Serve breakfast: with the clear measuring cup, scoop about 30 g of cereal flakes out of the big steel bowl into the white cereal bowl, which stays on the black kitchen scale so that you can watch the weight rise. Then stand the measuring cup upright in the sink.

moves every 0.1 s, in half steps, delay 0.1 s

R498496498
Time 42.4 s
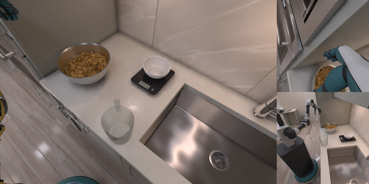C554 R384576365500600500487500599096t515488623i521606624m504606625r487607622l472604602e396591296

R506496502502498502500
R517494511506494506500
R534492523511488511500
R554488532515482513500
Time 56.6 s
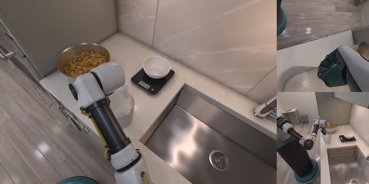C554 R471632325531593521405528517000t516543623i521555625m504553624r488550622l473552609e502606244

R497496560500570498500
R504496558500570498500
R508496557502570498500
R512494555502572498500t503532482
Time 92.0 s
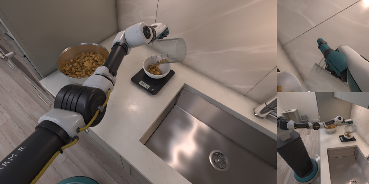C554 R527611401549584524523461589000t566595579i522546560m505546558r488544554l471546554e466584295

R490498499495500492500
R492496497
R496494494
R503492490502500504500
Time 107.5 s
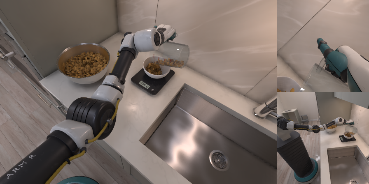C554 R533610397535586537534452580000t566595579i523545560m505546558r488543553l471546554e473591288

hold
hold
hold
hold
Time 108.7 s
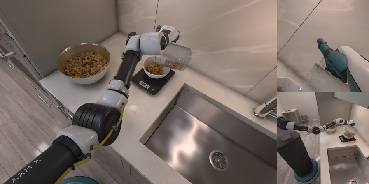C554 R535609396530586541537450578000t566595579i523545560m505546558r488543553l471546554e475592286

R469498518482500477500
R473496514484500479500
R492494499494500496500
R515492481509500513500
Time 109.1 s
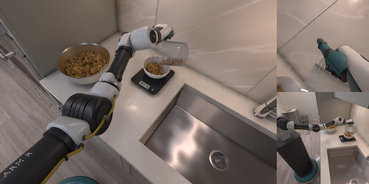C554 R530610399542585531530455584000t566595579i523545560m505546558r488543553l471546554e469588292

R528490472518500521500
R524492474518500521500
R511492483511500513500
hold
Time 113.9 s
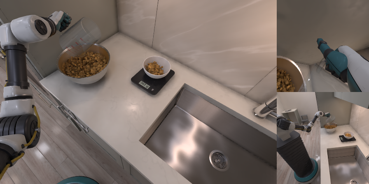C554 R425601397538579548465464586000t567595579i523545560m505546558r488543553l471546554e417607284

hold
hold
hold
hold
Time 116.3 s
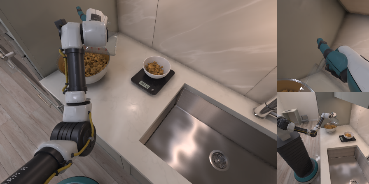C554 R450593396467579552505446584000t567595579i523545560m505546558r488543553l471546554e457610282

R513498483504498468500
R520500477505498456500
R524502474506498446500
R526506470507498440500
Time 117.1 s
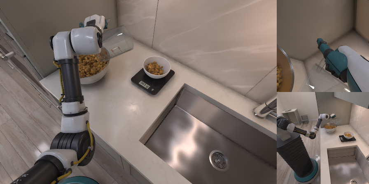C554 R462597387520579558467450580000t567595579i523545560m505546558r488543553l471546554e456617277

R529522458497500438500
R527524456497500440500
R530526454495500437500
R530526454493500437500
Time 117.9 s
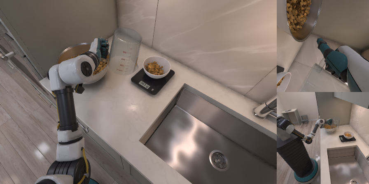C554 R477606369576537553442502581000t567595579i523545560m505546558r488543553l471546554e453629260

R527516458485500439500
R525516460483498439500
R523514462480498440500
R523512460480498440500
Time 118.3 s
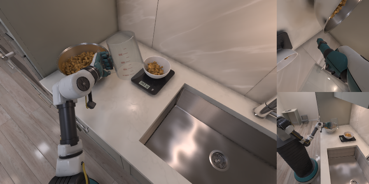C554 R484610360585506552450537578000t567595579i523545560m505546558r488543553l471546554e454634250

R519510459478498442500
R515510459478500440500
R511510459476500442500
R509512457474498444500
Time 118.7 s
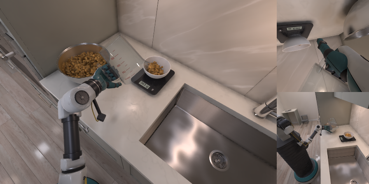C554 R489612352581477554472566569000t567595579i523545560m505546558r488543553l471546554e456636240

R507512454474498444500
R504512452474500442500
R500512452474500442500
R498510452474500444500
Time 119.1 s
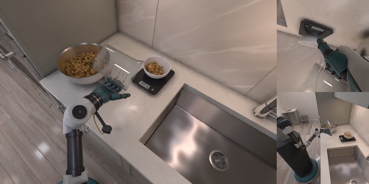C554 R490614343565457562504584554000t567594579i523545560m505546558r488543553l471546554e460638228

R496508450472500444500
R494508449472500446500
R492508453472502446500
R491506457472502444500
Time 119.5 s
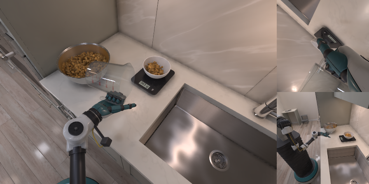C554 R489617332544448573540584536000t567595579i523545560m505546558r488543553l471546554e464637216

R491504461474500444500
R491502463474500444500
R490502469474500444500
R492502477474500444500
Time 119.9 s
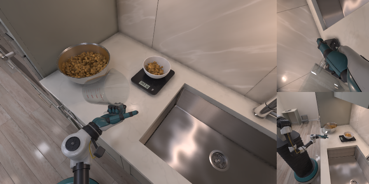C554 R486619324522450584573566520000t567595579i523545560m505546558r488543553l471546554e469634206

R493502483476500442500
R495502488478500442500
R497504492478500442500
R498506496478500444500
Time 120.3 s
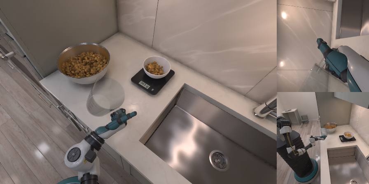C554 R484620320503461592594532511000t567595579i523545560m505546558r488543553l471546554e477629201

R498512498484502451500
R498518500487500461500
R498526502492500475500
R498530502
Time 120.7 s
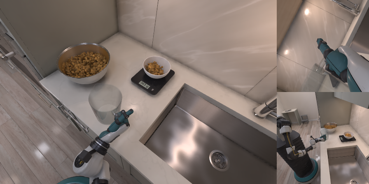C554 R484624319491475596600497508000t567595579i523545560m505546558r488543553l471546554e483625200

R498526502
R498516500
R498506500
hold
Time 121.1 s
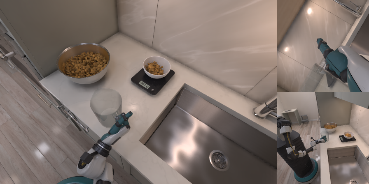C554 R484629319490476597599493508000t567595579i523545560m505546558r488543553l471546554e482626200

R498498502
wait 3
R498498504
R498498506
hold
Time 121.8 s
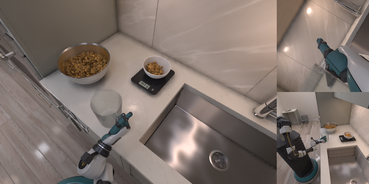C554 R484630319490476597599493508000t567595579i523545560m505546558r488543553l471546554e481626200

R498498502
hold
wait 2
R496502502
R496506502
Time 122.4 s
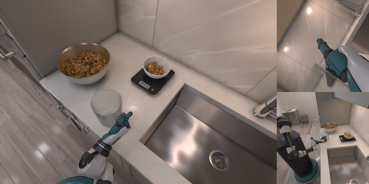C554 R484630320490476597599493508000t567595579i523545560m505546558r488543553l471546554e481626200

R498508502
R498506502
R498506500
R498506500
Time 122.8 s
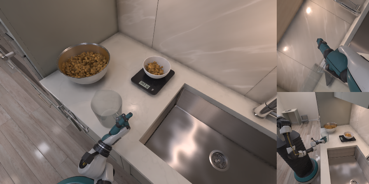C554 R484632320490476597599493508000t567595579i523545560m505546558r488543553l471546554e480627201

R498506502
R498498502
hold
hold
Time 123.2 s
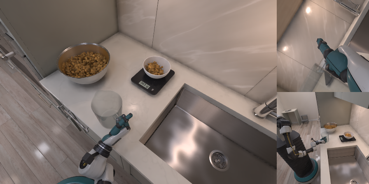C554 R484633320490477597599493509000t567594579i523545560m505546558r488543553l471546554e480627201

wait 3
Rt498501501
Ri500500502m500500502r500499503l500499502
Ri499504523m500503525r501501525l500501519
Ri500524540m500526548r500522547l499514533
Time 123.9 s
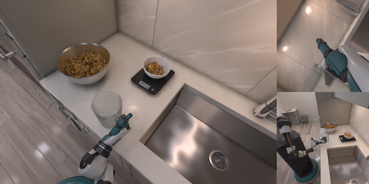C554 R484633320490477597599493508000t568594579i523545560m505546558r488543554l471546554e480627201

Ri501530538m500537547r499532545l498520531
Rt498501500r498531527
Ri500513507m500518508l498509505
Rt498501500i500509503m500507502r500509503l499507502
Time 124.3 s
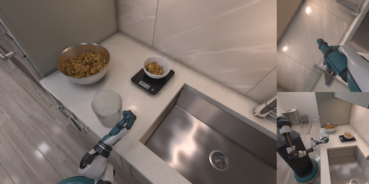C554 R484633320490476597599493508000t565595580i523571602m505577609r487569603l469562589e480627201

Rm500504501
Rr500504501
Rm500501500
R500498498
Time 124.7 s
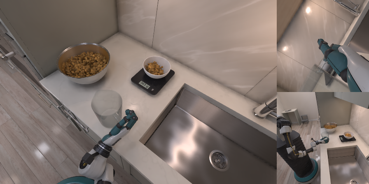C554 R484633320490476597599493508000t564596580i523580605m505584611r487578606l468568591e480627201

R503500492t499500500
R509502483
R514504473t501500500
R519506463
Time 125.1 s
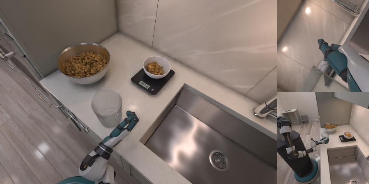C554 R485634318490476597599493508000t563596580i523580605m505584611r487578606l468569591e481626199

R519506457t501500500
R520506451
R518502447
R514498443
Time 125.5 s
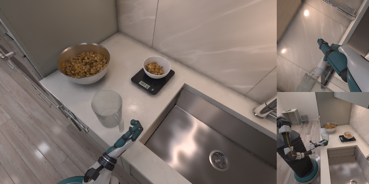C554 R490635308490477597599493508000t565596580i523580605m505584611r487578606l468569591e487620193

R513494441
R508492448
R503492464
R499494482
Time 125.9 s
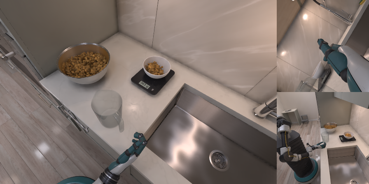C554 R493635296490477597599493508000t565596580i523580605m505584611r487578606l468569591e492611186

R498496494
hold
hold
Rt500499500i500501500
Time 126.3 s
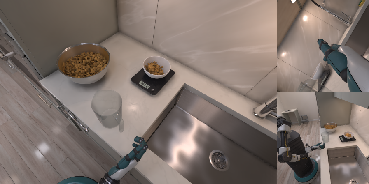C554 R493634293490476597599493508000t565596580i523580605m505584611r487578606l468569591e493609185

Rt509489506i500504507m500501501
Rt511462525i499512517m500506507r500503504l501502504
Rt494431540i498521518m500511510r500514512l502512512
Rt455411538i498517511m499518511r501523514l502528512
Rt446429522m499512507r501523510l502532506
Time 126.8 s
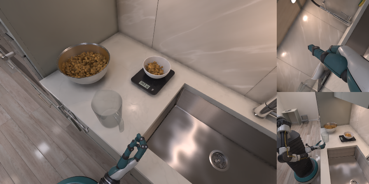C554 R493634293490476597599493508015t575562603i522594622m505590618r487583611l469573596e493609185

Rt455460505i500503500r501512504l502522500
Rt479481497i500503500m500504502l502506499
Rt490491498m500504501r500502500l501501500
hold
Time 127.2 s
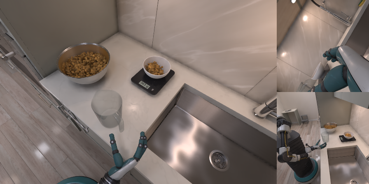C554 R493634293490476597599493508096t519493625i521605624m504603625r488605622l471604603e493609185

R500494504t498510501i500495501m500492500r500492500l501496502
R505482514502498498500t499516501i500488500m500488499r500487500l501492504
R512466529504496496500t500515501i500490500m500489500r500488500
R514448547506494494500t500511500i500493499m500488500r500488500l500495503
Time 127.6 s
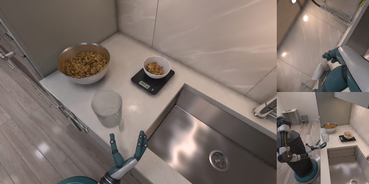C554 R494633294490476596599493509086t515497624i521598627m504599625r488598622l472600605e495608186

R515434563506492494500t500513500i500491499m500488500r500488500l500493503
R512426581502488494500t500507500i500489500m500488500r500488500l500492503
R507426597498484494500t500505500i500488500m500489500r500495500l500488502
R500440608492480493500t500503500i500495500m500495500r500495500l500490500
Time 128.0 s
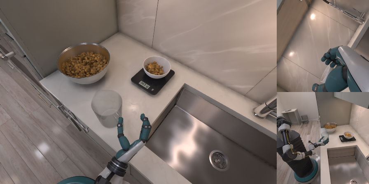C554 R498620307482473595598488515057t515512625i521585625m504584625r488583621l472590609e506601198

R497458614485476493500i500495500m500496500
R495478614478472494500t500503500r500497500
R496494608472472494500t500503500i500497500m500498500
R495508596466472493500t501513498i500493499m500496499
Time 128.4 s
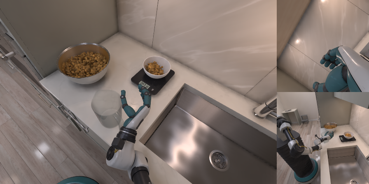C554 R497612330464483592593486534048t515515625i521578625m504578625r488579622l472580609e514592214

R494518584462470493500t500501500i501500500m500499500
R495526568458472493500i500502500m500501500
R494528554458476493500t499494501
R493520534464484493500
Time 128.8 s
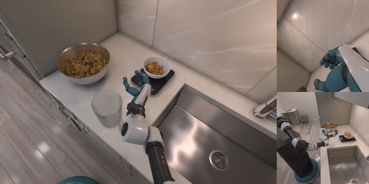C554 R495616348445507583583494556041t515520624i521576625m504576625r488578622l472580609e516589224

R493512515474490496500
R491506507480492496500
R487502507482492497500
R485500507482492495500e508466521
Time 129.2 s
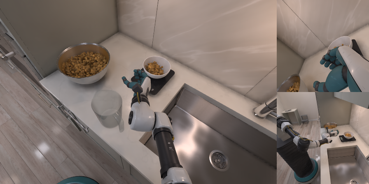C554 R494620353437525574577503564045t515517625i521577625m504577625r488578622l472580609e517585229

R491500507482496495500e507468517
R492496503480498494500e505486510
R486494497480494494500e502494502
R482492495482494495500
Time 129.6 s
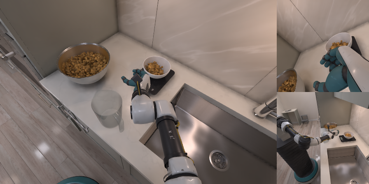C554 R493621355436536567575510566045t515517625i521577625m504577625r488578622l472580609e518581232

R482494497482494495500
R482490497478494494500
R475486488469494492500
R472480478459496487500
